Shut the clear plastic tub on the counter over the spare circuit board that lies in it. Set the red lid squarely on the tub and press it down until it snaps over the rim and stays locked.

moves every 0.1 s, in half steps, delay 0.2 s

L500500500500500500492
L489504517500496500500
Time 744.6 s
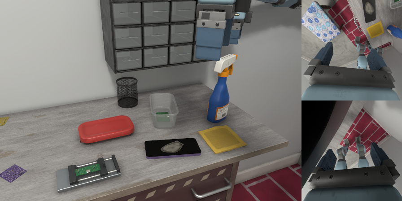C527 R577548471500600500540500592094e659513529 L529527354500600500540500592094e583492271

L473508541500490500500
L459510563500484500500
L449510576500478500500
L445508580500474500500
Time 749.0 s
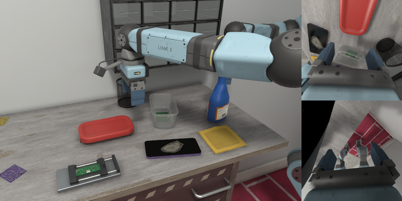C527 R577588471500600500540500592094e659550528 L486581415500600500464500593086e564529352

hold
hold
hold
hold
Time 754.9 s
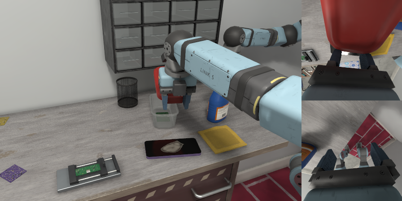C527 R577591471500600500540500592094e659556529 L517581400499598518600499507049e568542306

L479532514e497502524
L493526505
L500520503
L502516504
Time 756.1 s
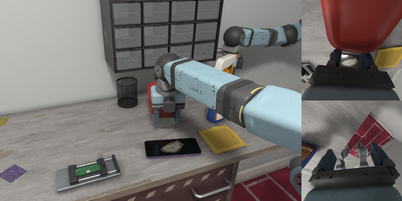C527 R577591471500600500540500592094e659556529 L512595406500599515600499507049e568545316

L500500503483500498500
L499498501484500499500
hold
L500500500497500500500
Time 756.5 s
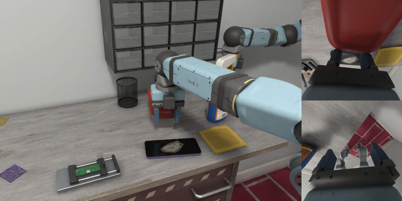C527 R577591471500600500540500592094e659556529 L512595407501600501600499507049e566543322

hold
hold
L500500500500500500525
hold
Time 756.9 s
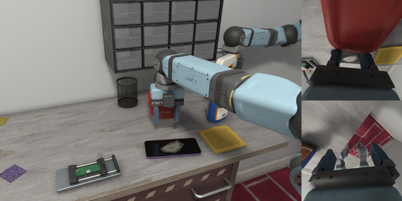C527 R577591471500600500540500592094e659556529 L512595407501600497600499507049e566543324

hold
hold
L501486501
L502460504
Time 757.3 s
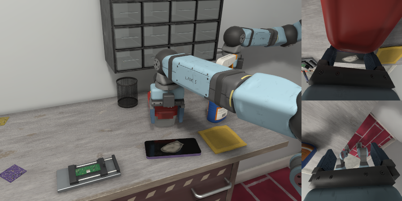C527 R577591471500600500540500592094e659556529 L512595407501600496600499507074e566543324

L501444517500500506484
L500452544502500515500
L496472567502502521460
L490492578502502524460
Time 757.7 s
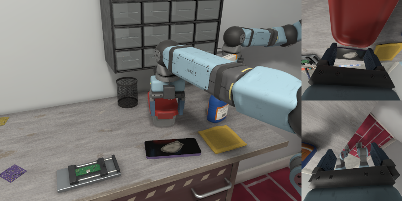C527 R577591471500600500540500592094e659556529 L512587410497600497600503507071e564539326

L489508577504500520462
L488518566502500513500e502498559
L491524548e503498549
L494524527
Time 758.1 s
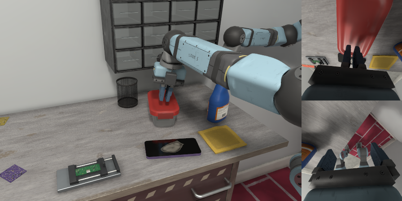C527 R577591471500600500540500592094e659556529 L510585424483599499598517506000e564539336

L496524510
L497522503
L500518500
L500522500
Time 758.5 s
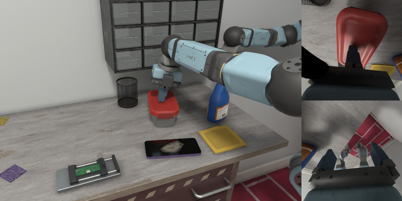C527 R577591471500600500540500592094e659556529 L509590431481598498598519506000e565539344

L500528500
L500532500
L500534500
hold
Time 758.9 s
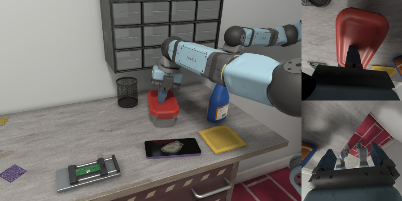C527 R578590471500600500540500592094e659556529 L509591431480598499598520506000e565540344

hold
L501498499
L503464497500500497540
L506424484501500499540
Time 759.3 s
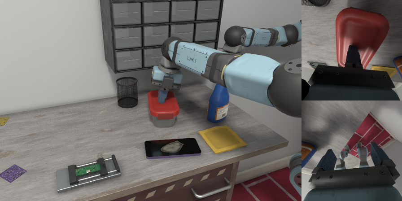C527 R578591471500600500540500592094e659556529 L509591431480598499598520506000e565540344

L513402466501500501540
L506416437500500500540e485466431
L494442418499500499540e490470417
L487466420500500500540
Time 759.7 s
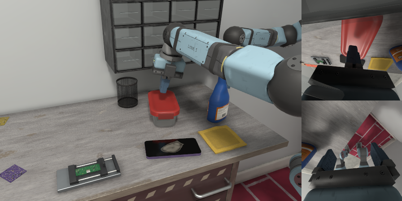C527 R578591471500600500540500592094e659556529 L511575426480598499598520506000e562534334

L489480435500500500540
L494490465499500499540
L498496490499500499533
L500500500
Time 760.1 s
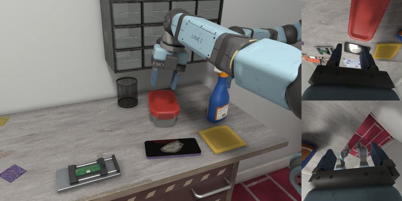C527 R577591471500600500540500592094e659556529 L509568411480598499598520506061e562532322

hold
hold
hold
hold
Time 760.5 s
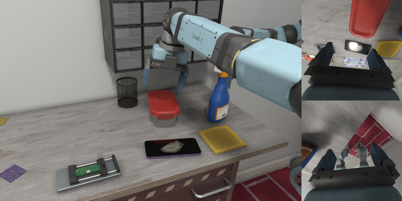C527 R577591471500600500540500592094e659556529 L509568410481598499598519506094e562531321

hold
hold
hold
hold
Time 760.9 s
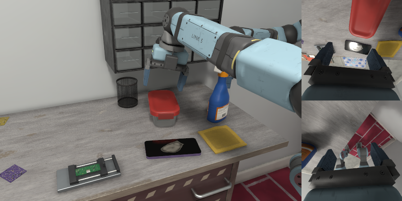C527 R577591471500600500540500592094e659556529 L509568410481598499598519506094e562531321

hold
hold
hold
hold
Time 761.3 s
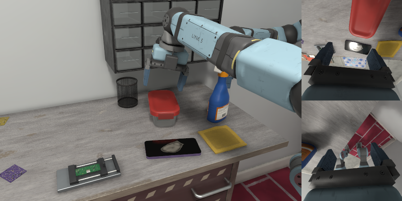C527 R577591471500600500540500592094e659556529 L509568410481598499598519506094e562531321

done
